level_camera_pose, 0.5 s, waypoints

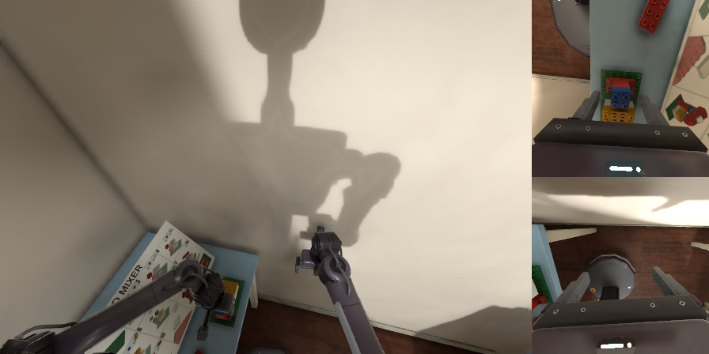R 177 725 267, 0 100 0, 99 0 -10, 110. L -160 788 164, 0 100 0, -98 0 18, 71. Base. Camera 872, 0 68 73, 100 0 0
R544681317500600500599500490110 L460697291500600500402500518071 B500500500

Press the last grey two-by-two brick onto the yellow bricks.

L453688278500600500402500521071
